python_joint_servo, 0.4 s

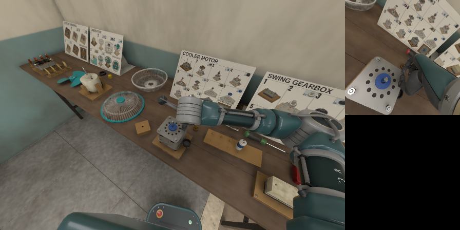R joints 80 27 -86 123 51 -102 111, 450 20 114, -6 13 -99, 95 -31 -10, 0, tips 16 37 106, 19 58 107, 7 46 63, -10 43 56, -22 42 51. Torso joints 646. Base. Camera 128 13 564, 63 13 -76, 20 -98 0
arm.servo_j([1.392, 0.479, -1.497, 2.154, 0.883, -1.774, 1.937])
arm.gripper.move(0.000)
arm.move_thumb(0.016, 0.037, 0.106)
arm.move_index(0.019, 0.058, 0.107)
arm.move_middle(0.007, 0.046, 0.063)
arm.move_ring(-0.010, 0.043, 0.056)
arm.move_little(-0.022, 0.042, 0.051)
torso.move(0.646)
base.move(0.000, 0.000, 0.000)

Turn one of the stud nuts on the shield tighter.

arm.servo_j([1.389, 0.649, -1.517, 2.215, 0.845, -1.392, 1.458])
arm.gripper.move(0.005)
arm.move_thumb(0.016, 0.033, 0.106)
arm.move_index(0.018, 0.062, 0.107)
arm.move_middle(0.007, 0.046, 0.062)
arm.move_little(-0.021, 0.041, 0.051)
